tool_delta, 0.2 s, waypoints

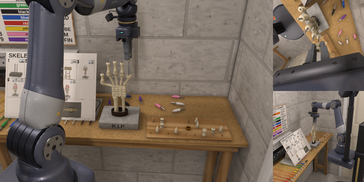R -36 362 900, 0 100 -1, 32 1 95, 14. Base. Camera 674, 0 50 87, 100 1 0

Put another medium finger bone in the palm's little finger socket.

R500500502500500500486 B500500500
